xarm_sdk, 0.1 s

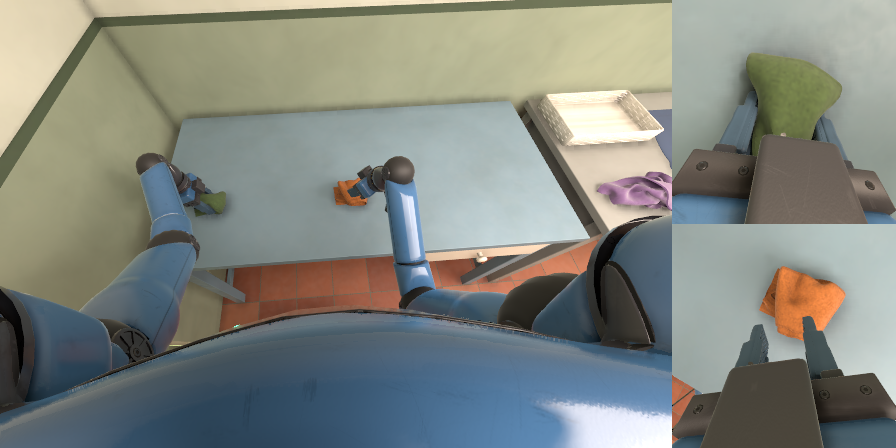R 544 -117 914, 41 32 -85, 61 -79 0, 40. L 592 398 817, 1 -29 -96, -100 -7 1, 53. Base. Camera 90 -7 1581, 44 -4 -89, -9 -100 0
right.set_servo_cartesian([543.5, -117.2, 914.2, -179.9, -31.5, 37.5])
right.set_gripper_position(365)
left.set_servo_cartesian([592.0, 397.7, 817.0, 179.3, -16.9, -85.7])
left.set_gripper_position(480)
base.move(0.0, 0.0, 0.0)

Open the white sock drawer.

right.set_servo_cartesian([544.8, -116.6, 913.4, -179.9, -31.4, 37.5])
left.set_servo_cartesian([593.2, 396.7, 811.7, 179.8, -17.4, -85.9])
left.set_gripper_position(398)
